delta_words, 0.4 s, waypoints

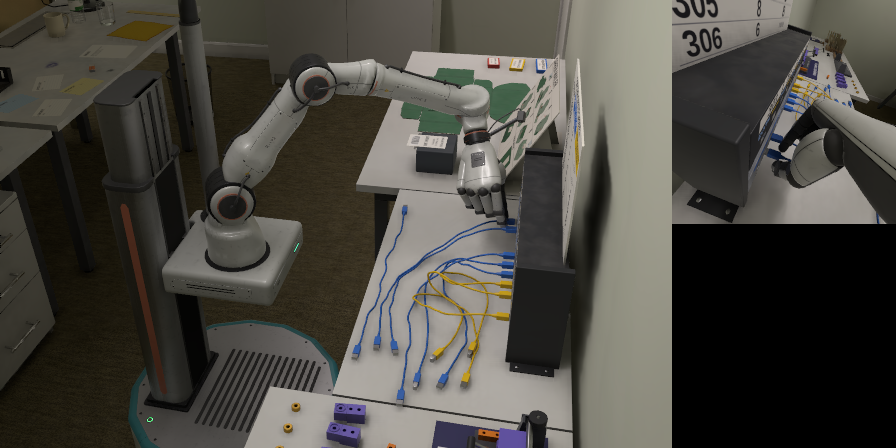R 380 1051 1601, 33 94 -9, -26 0 -97, 8, tips 20 46 177, 22 86 178, 10 64 90, -14 61 80, -31 60 72. Base. Camera 1144, -2 55 83, 100 3 0

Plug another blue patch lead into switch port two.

R left 8 down 2 away 4 tipnear 2 ccw 1 tipright 8 close 8t501506500i501494501m499498516r500496514l501496512 B500500500
